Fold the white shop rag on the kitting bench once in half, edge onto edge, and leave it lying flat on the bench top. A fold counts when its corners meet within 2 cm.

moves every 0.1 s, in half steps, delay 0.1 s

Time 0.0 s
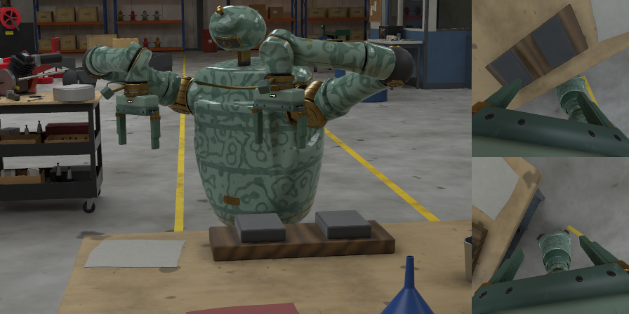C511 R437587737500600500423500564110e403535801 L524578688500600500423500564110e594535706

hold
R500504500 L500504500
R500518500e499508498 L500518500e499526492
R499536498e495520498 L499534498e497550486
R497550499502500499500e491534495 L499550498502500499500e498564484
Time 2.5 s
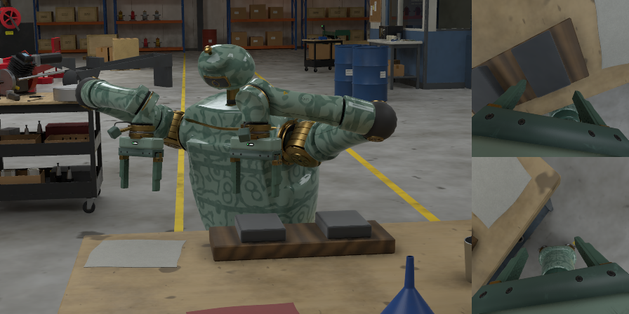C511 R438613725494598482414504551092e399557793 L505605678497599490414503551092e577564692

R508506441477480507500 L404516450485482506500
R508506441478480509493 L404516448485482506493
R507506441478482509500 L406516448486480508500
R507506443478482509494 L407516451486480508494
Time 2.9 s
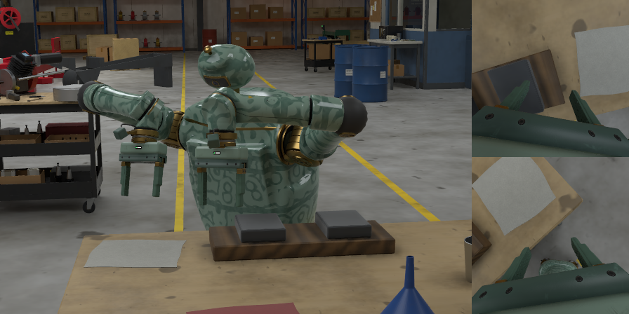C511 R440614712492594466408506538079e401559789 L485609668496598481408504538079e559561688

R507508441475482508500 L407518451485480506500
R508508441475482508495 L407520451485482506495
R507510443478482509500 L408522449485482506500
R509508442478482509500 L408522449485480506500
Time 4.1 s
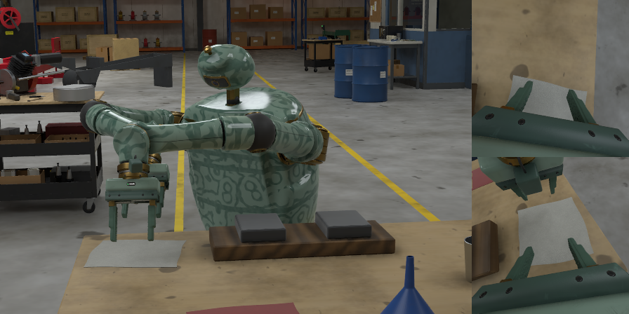C511 R444619685496572431400500505068e404571781 L442620645498591458400501505068e511571694

R501500502
hold
hold
R501498502 L500496500
hold
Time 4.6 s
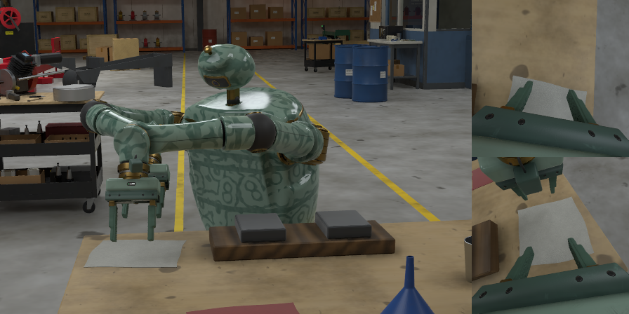C511 R444619685496572431400500505068e404571781 L442620645498591458400500505068e511571694

hold
hold
R501524502 L495518504
R502548499 L488538507
R502562499 L487552505
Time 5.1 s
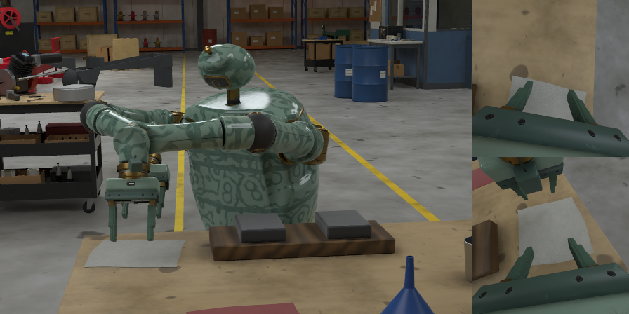C511 R444622685496572431400500505068e404574781 L441622645498591458400500505068e510573694

R502558499 L493550503
R503544501 L499540503
R503530501 L501528502
R501514502 L501514502
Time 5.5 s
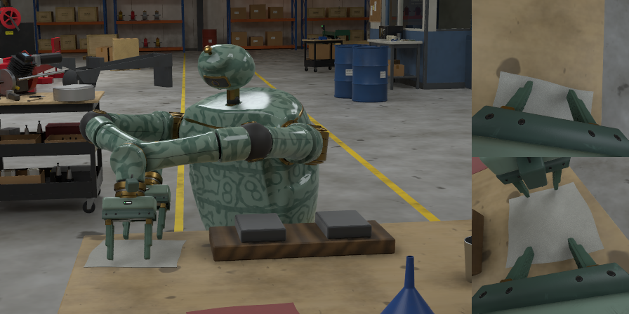C511 R444633685497572431400500505068e404579779 L440632645498591458400500505068e509577693

R501510502
hold
hold
R501508502502500499490 L501506502502500499490
R499508503502500499490 L501506502502500499490
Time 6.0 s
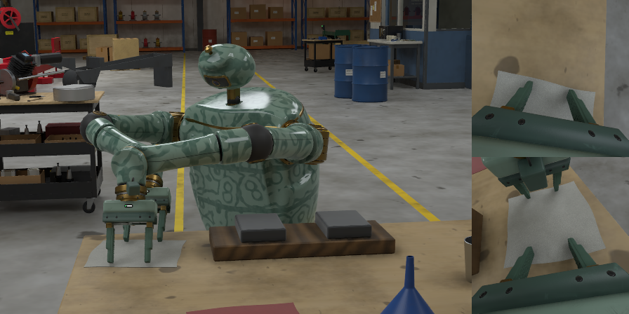C511 R444633685497571430400500505068e403579780 L440632646498591458400500505068e509577693

R500508504503500501490 L501506504501500497490
R500508504504500500490 L501506504499500498490
R501508504504500499490 L501506504500500500490
R500508504502500499490 L501506504502500499490
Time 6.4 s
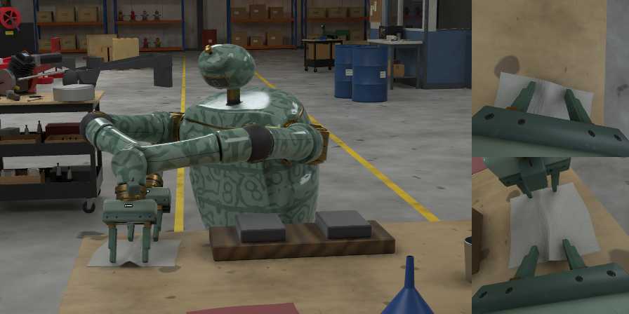C511 R445633685497572430400500505047e403579780 L440632646498590457400499505058e510577693

R500508504503500501490
R500508504503500501490 L500506504
R500508504504502499490 L501506504502500499490
R500508504504502499490 L501506504501500497490
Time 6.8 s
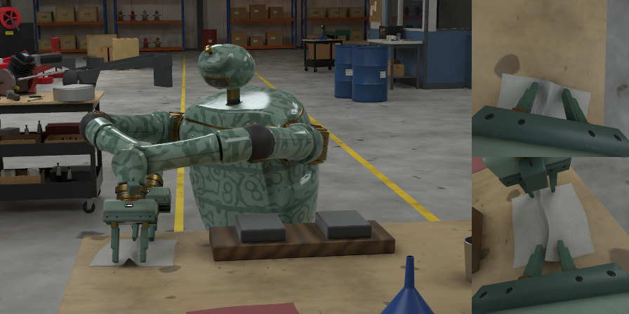C511 R445633686497571430400500505027e403579780 L440632647498591458400499505038e510577693

R500508504502500499490 L501506504501500497490
R500508504503500501491 L501506504500500500490
R500508504503500501491 L501506504500500500490
R500506504503500501495 L501504504502500499490
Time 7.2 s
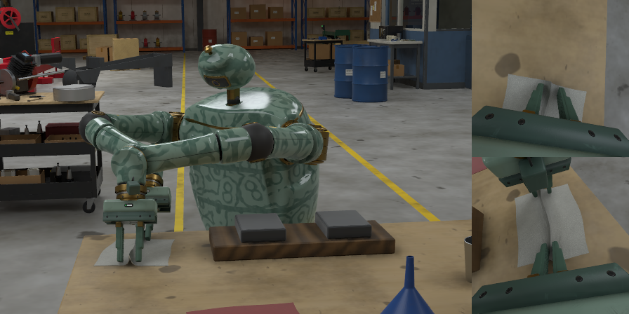C511 R445633686496571430400500505007e403579780 L440632647498590457400500505018e510577693

R500502504 L501500502502500499491e497492503
R501496504e500502500 L503494501502500499491
R507484501 L509482501500500500495
R517472500502500499500 L517472500
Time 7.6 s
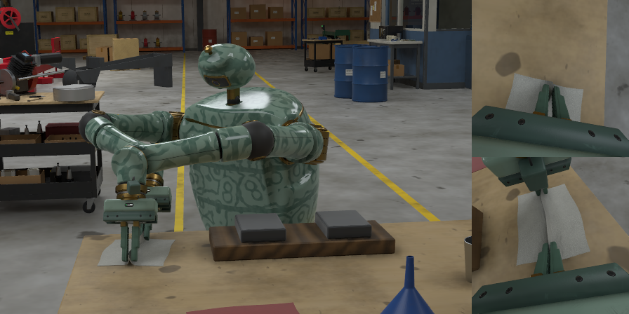C511 R445633687496572431400500505003e403579780 L440631648498591458400500505003e511575693

R532460500 L532460498
R541458501 L539458500
R529472501 L528470500
R511488500 L512488502502500499490
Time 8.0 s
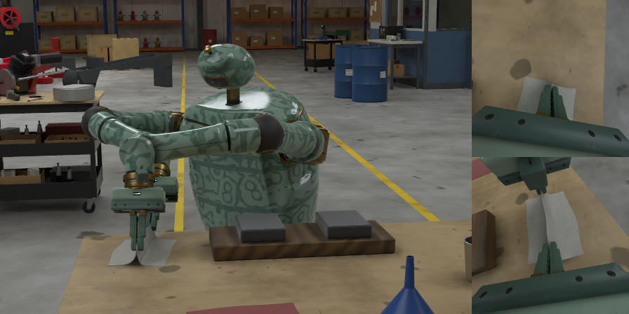C511 R451625687496572431400500505003e406574778 L446624647498591458400500505003e518570691

hold
L500500500
hold
R507494501 L507494501
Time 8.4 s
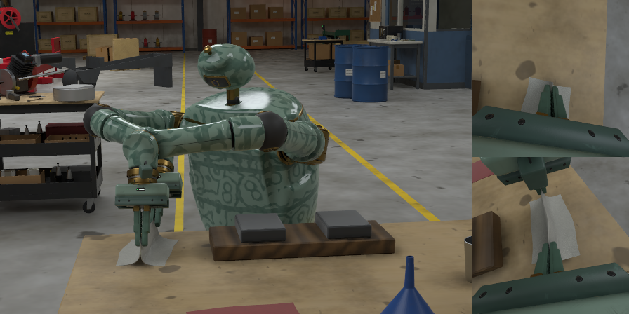C511 R451625686496572431400500505003e407573778 L447623647498591458400500505003e518570691

R537470500 L534470499
R568444498 L566444497
R587432497 L587430497
R582438499 L582438499500500500500
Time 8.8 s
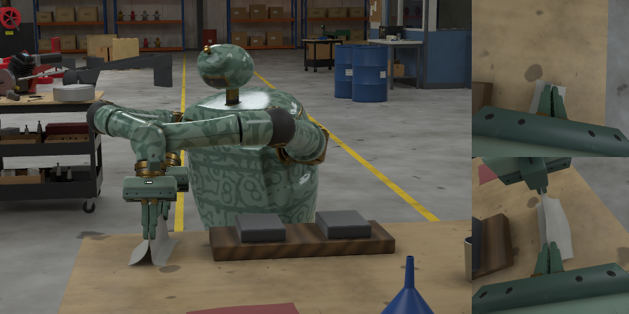C511 R461617686496572431400500505003e414567775 L456616647498591458400500505003e530564688

R541464501 L541462501
R494492502499500498500 L496490500
R458524502 L460524501
R441550502 L443550504
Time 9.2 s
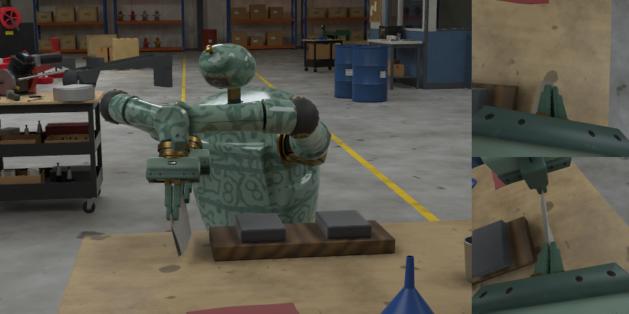C511 R466611686496572431400500505003e416565774 L462610646498591458400500505003e531563688

R434560503 L437562504
R432560504 L432560504
R433556505 L433556505
R435552505 L435550505
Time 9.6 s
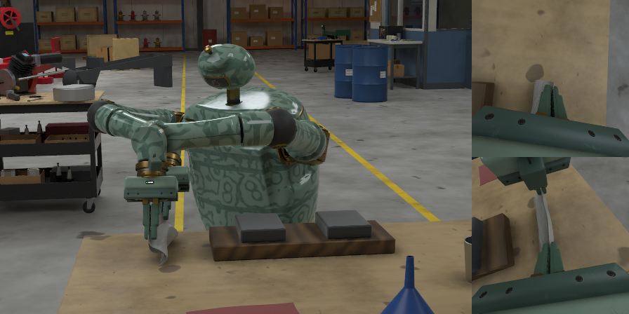C511 R453624686497572431400500505003e406573778 L448622647498591459400500504003e517571691

R446536505 L445538503
R457522505 L457524505
R475512503 L475510503
R492504501
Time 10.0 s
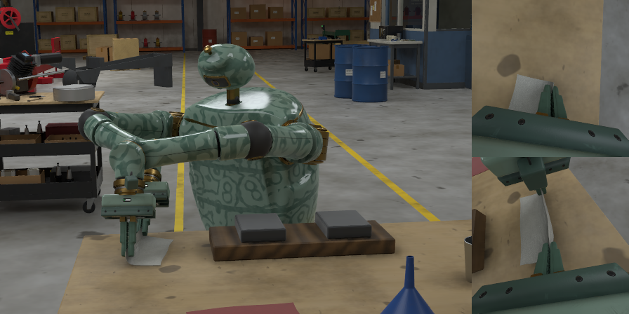C511 R442631687497572431400501505003e401578782 L437630648498591458400500505003e507576695

hold
hold
hold
hold
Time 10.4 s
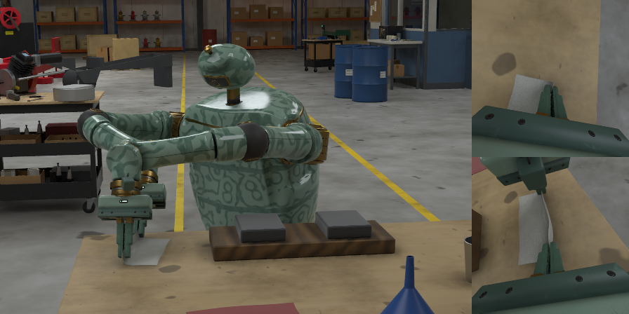C511 R442631687497572431400501505003e401578782 L437630648498591458400500505003e507576695

R500498500501500502521 L500500500500500500521
hold
R501498502500500500500
hold
